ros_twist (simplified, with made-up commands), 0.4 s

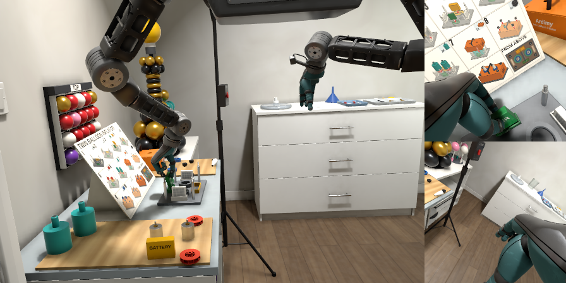R 370 -139 324, 0 0 -100, 100 -1 0, 96, tips 15 -12 123, 21 106 124, 4 106 125, -13 107 122. L 382 382 76, 11 -20 -97, -3 -98 20, 2, tips 16 -34 124, 16 -58 125, 7 -46 63, -10 -43 56. Base. Camera -834 117 476, 97 7 -22, 6 -100 -6

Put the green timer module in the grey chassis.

right_twist: {linear: {x: 0.000, y: 0.000, z: 0.000}, angular: {x: 0.00, y: 0.00, z: 0.00}}
right_gripper: {position: 0.096}
right_thumb: {thumb_x: 0.000, thumb_y: 0.000, thumb_z: 0.000}
right_index: {index_x: 0.000, index_y: 0.000, index_z: 0.000}
right_middle: {middle_x: 0.000, middle_y: 0.000, middle_z: 0.000}
right_ring: {ring_x: 0.000, ring_y: 0.000, ring_z: 0.000}
left_twist: {linear: {x: -0.001, y: 0.008, z: -0.011}, angular: {x: 0.00, y: 0.00, z: 0.00}}
left_gripper: {position: 0.000}
left_thumb: {thumb_x: 0.000, thumb_y: 0.000, thumb_z: 0.000}
left_index: {index_x: 0.000, index_y: 0.000, index_z: 0.000}
left_middle: {middle_x: 0.000, middle_y: 0.000, middle_z: 0.000}
left_ring: {ring_x: 0.000, ring_y: 0.000, ring_z: 0.000}
cmd_vel: {linear: {x: 0.000, y: 0.000}, angular: {z: 0.000}}
